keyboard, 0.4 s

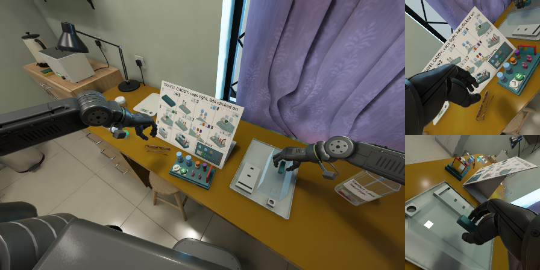R 322 520 287, 0 100 0, -85 0 52, 30, tips 13 18 105, 20 60 105, 5 60 105, -8 33 56, -18 33 50. L -198 406 351, 0 100 0, -68 0 -73, 11, tips 13 -27 104, 20 -51 105, 5 -51 105, -9 -34 56, -18 -32 50. Base. Head 14 49. Camera 1370, 0 75 66, 100 0 0

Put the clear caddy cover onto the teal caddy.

R> x10 thumb 0 6 1 index 0 -4 1 middle 0 -5 1
